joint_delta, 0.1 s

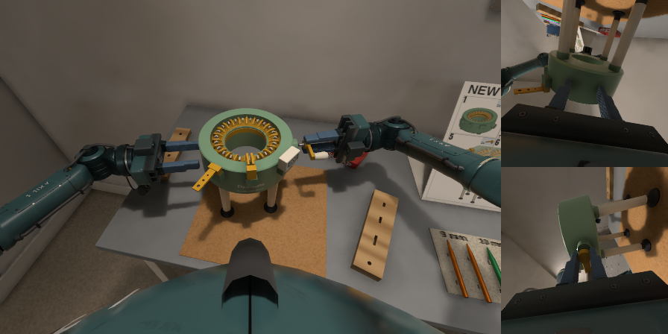R joints 59 38 -77 55 -14 82 -20, 514 -134 164, -15 99 -1, 0 -1 -100, 20. L joints 31 45 -44 83 -33 59 -98, 481 124 163, 11 -99 0, 99 11 -1, 48. Torso joints 409. Base. Head 0 49. Camera 107 0 550, 66 0 -75, 0 -100 0

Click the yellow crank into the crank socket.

R499498501507499491501490 L503496498500497497502500 B500500500
